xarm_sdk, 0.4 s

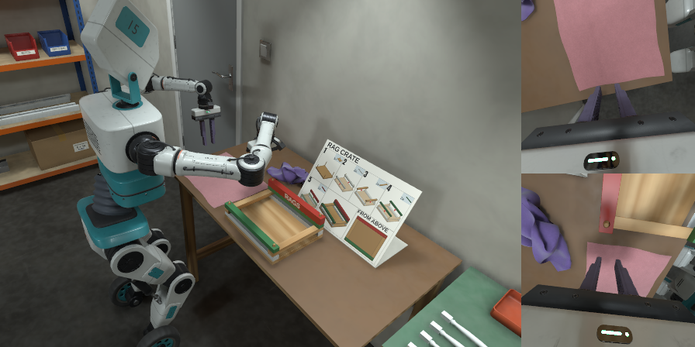R 496 -200 96, -3 17 -98, -100 -1 3, 32. L 460 149 90, -4 -17 -98, -100 5 3, 32. Base. Camera -269 -1211 941, 51 66 -56, 81 -59 4
right.set_servo_cartesian([496.0, -199.9, 96.4, 178.4, 10.1, -89.5])
right.set_gripper_position(215)
left.set_servo_cartesian([459.5, 148.6, 90.2, 178.4, -9.9, -92.7])
left.set_gripper_position(213)
base.move(0.0, 0.0, 0.0)

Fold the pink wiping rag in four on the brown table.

right.set_servo_cartesian([548.2, -204.2, 59.4, 178.9, 10.0, -89.6])
left.set_servo_cartesian([543.6, 139.3, 59.6, 178.7, -9.9, -89.2])
base.move(0.1, 0.0, 0.0)
